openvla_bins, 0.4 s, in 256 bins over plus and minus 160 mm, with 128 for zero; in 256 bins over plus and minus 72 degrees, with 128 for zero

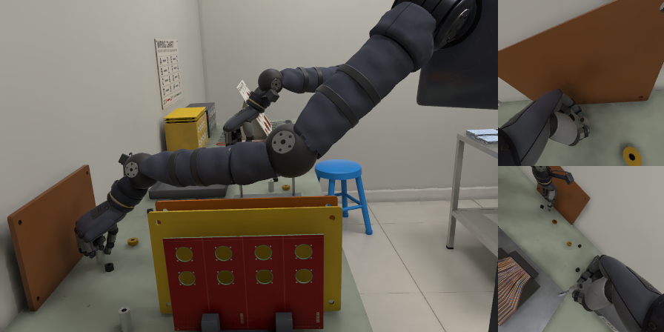R -27 -34 1153, 6 96 29, -98 10 -14, 4, tips 16 34 124, 16 61 125, 6 45 62, -10 43 55, -22 42 51. L -328 186 885, -6 86 51, 91 -16 37, 6, tips 15 -32 124, 15 -63 125, 6 -44 74, -10 -40 66, -21 -39 60. Base. Camera 448, -5 -96 -29

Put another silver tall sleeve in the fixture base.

128 128 128 128 128 128 0 128 128 128 128 128 128 128 128 128 128 128 128 128 128 128 130 100 118 128 129 128 0 129 121 125 128 135 125 128 128 125 128 128 125 128 128 125 128 128 128
